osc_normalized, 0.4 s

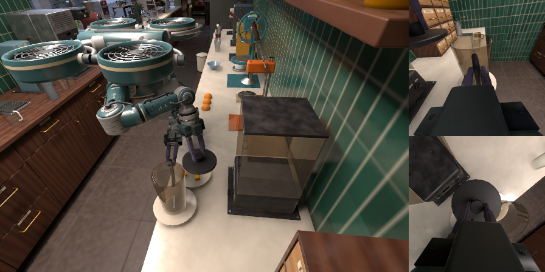R 332 -369 276, 19 -21 -96, -72 -69 1, 31. L 200 -325 181, 9 -96 -27, -100 -9 0, 17. Camera 424 -892 798, -10 77 -63, 99 11 -3

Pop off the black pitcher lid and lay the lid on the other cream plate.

[0.133, 0.053, -0.446, 0.000, -0.003, -0.032, 0.99, 0.000, 0.000, 0.000, 0.000, 0.000, 0.000, 1.00]
